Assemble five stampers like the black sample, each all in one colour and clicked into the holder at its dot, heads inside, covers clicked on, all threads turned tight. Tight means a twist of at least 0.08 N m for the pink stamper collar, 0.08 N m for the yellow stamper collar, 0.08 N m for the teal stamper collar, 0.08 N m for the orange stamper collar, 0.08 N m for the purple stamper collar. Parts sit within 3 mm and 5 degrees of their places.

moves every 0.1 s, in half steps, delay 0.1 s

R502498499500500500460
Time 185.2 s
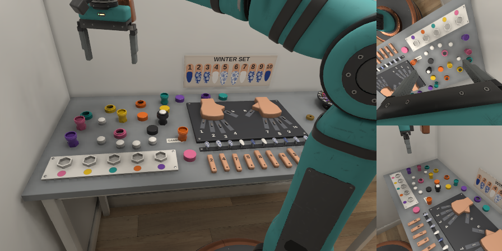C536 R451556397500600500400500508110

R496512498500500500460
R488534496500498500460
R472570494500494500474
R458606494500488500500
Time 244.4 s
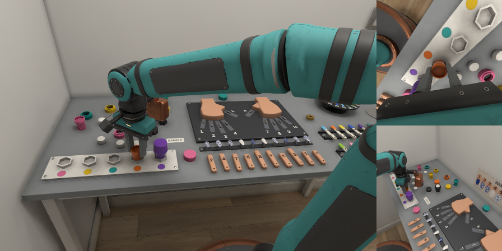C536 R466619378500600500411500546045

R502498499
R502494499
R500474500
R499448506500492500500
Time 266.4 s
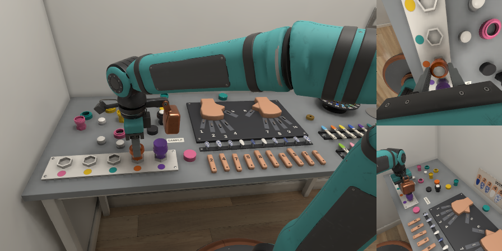C536 R466617378500600501499499600042

R502498499498572501500
hold
hold
hold
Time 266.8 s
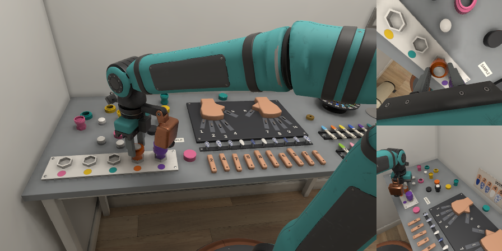C536 R466617378500600500539500592042

hold
R501498497500500500510
R501498497500500500508
R501498497500496500500
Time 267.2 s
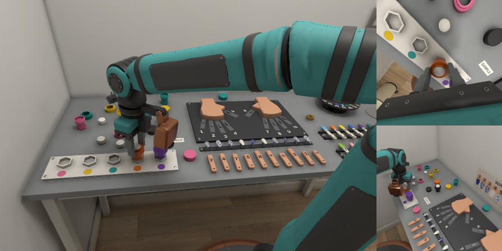C536 R466617378500600500540500592052

R502498499500464500500
R502498499500420500500
R502496499500382500500
R501496497500360500500
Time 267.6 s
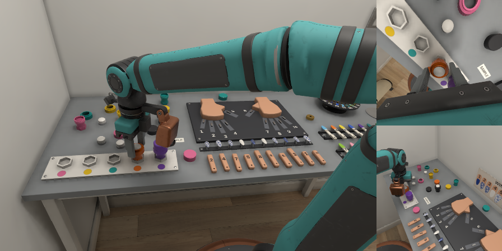C536 R466617378500600500518500598050

R501496497500352500500
R502498496500350500500
R503498498501348502500
R503498498501348502500
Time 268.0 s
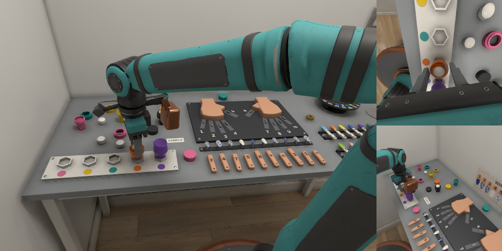C536 R466617378500600500444500583050

R502498499501348502500
R502498499500348500500
R502498499500348500500
R501496497500350500500
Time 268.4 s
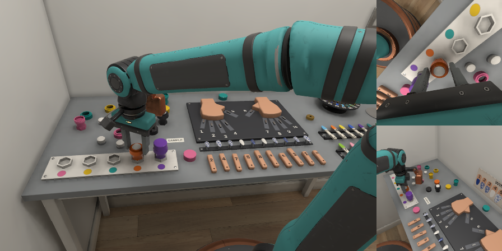C536 R466617378500600500401500516050

R501496497501350502500
R501496497501350502500
R502498499500348500500
R502498499500348500500
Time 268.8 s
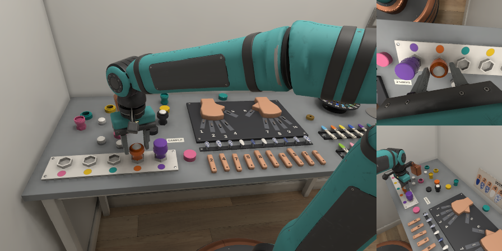C536 R466617378500600500420500440050

R502498499500356500500
R502496499500394500500
R503496498500438500488
hold
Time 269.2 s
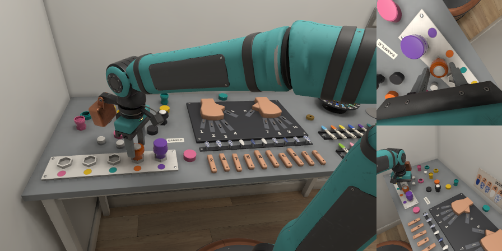C536 R466617378500600500478500403050

hold
hold
R502498499500506500500
R502498499500544500500
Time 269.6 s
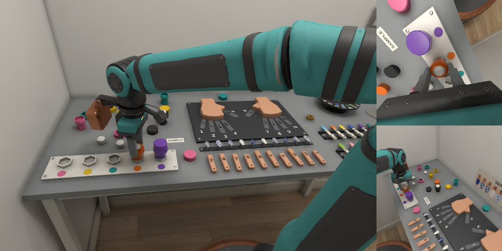C536 R466617378500600500484500401042

R502498499500588500500
R501498497500624500500
R501498497500640500500
R501500497500646500500
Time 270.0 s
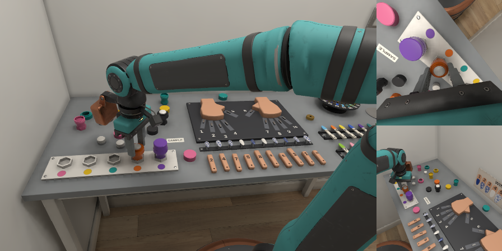C536 R466617378500600500444500417042

R501500497501650502500
R502500499501650502500
R502500499500652500500
R502500499500650500500
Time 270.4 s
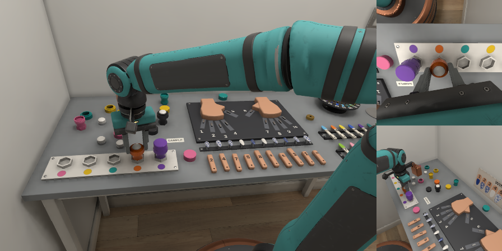C536 R466617378500600500402500482042

R501500497500652500500
R501500497500650500500
R501500497500650500500
R501500497500650500500
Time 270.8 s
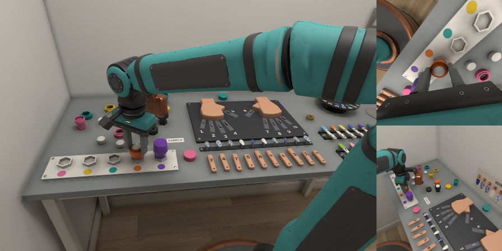C536 R466617378500600500419500559042

R501500497500652500500
R501500497500652500500
R501500497500644500500
R501498497498606501500
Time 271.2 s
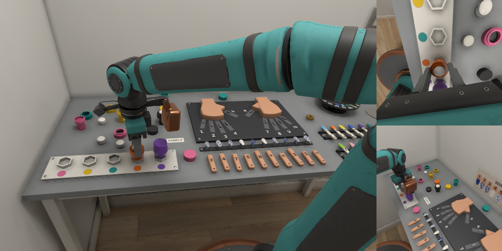C536 R466617378500600501486499599042

R502498499498562501500
hold
R502498499500512500500
hold
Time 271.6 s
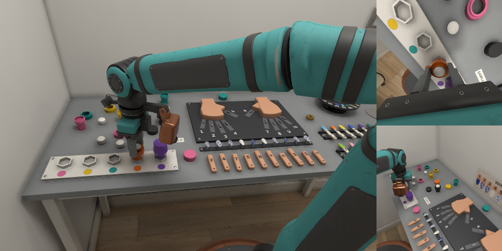C536 R466617378500600500520500598042

hold
hold
R501498497500502500516
hold
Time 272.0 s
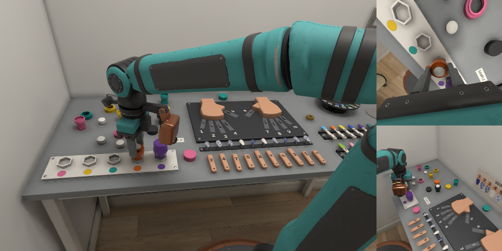C536 R466617378500600500522500598041

hold
hold
R502494499
R503472501
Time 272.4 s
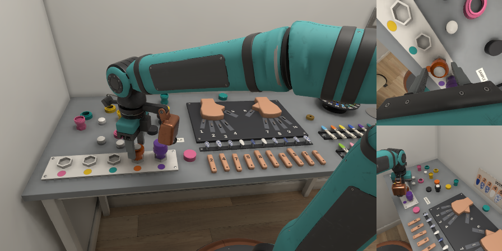C536 R466617378500600500523500597057

R501446509500494500500
R497426544500470500500
R494420587500440500500
R491434627500410500500
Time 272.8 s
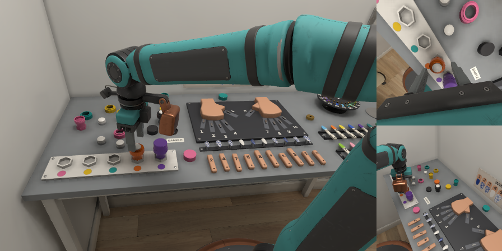C536 R466610381500600500516500599057

R488452648500390500500
R487474655500380500500
R488490657503374501500
R490512658503372501500
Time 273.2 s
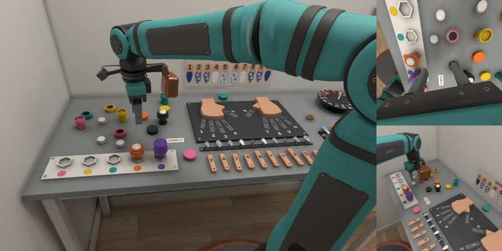C536 R463602406500600499453501588058

R488530660503370501500
R489558647503378501500
R491580627503392501500
R493586590503418501500
